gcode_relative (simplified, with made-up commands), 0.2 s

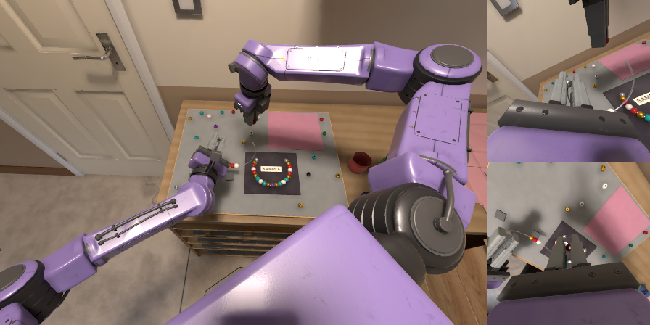R 495 -311 995, 11 -6 -99, 23 -97 8, 14. L 494 -193 972, 72 -68 -14, -63 -56 -54, 13. Base. Head -32 58. Camera 108 -37 1504, 44 -28 -85, -54 -84 0

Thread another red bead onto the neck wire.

T1 G91 G1 X-17.9 Y17.1 Z-4.5 A-1.6 B1.4 C-2.5 S0.0
T2 G91 G1 X0.0 Y0.0 Z0.0 A0.0 B0.0 C0.0 S0.2
